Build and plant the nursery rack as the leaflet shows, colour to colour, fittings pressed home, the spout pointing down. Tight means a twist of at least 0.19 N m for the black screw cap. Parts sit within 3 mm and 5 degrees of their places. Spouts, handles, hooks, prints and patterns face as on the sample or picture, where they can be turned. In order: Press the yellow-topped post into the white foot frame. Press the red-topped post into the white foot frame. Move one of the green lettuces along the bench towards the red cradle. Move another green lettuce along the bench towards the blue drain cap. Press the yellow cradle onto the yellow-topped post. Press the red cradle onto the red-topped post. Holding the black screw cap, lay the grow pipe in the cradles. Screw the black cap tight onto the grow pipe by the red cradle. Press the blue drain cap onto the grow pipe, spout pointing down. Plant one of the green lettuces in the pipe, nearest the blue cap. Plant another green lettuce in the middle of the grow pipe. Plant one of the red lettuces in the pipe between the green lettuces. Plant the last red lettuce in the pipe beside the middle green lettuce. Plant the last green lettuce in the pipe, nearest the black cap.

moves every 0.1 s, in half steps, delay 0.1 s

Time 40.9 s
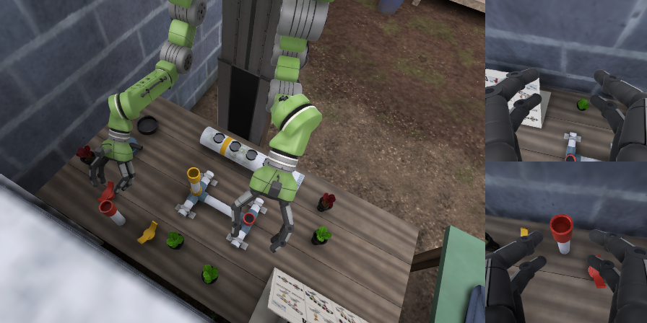C561 R416707342477568431405500532055t519465647i518536647m482536647r482464647e460678456 L522643288474562426406500534066t518541647i518459647m482459646r482541647e547654393

R500542475
R501556468t500502500i500498500m500497500r500503500
R497556465t500505499i500493499m500493499r500507499
R492550468t500502500i500498500m500498500r500503500
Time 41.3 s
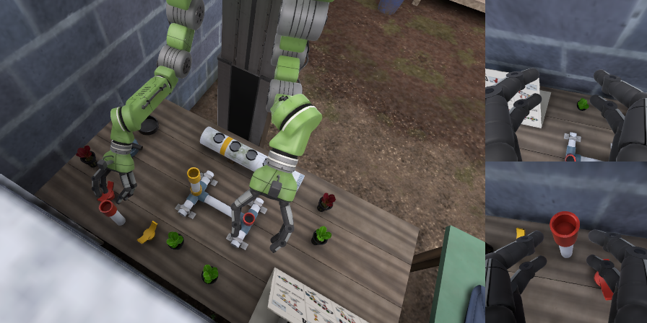C561 R416717336477568431405500532053t519466647i518535647m482534647r482466647e458679452 L522643288474562426406500534066t518541647i518459647m482459646r482541647e547654393

R492536477t500503499i500496499m500496499r500505499
R495524487t500500501i500500501m500501500r500499500
R498510496m500501500r500499500
Rt500499500i500501500m500501500
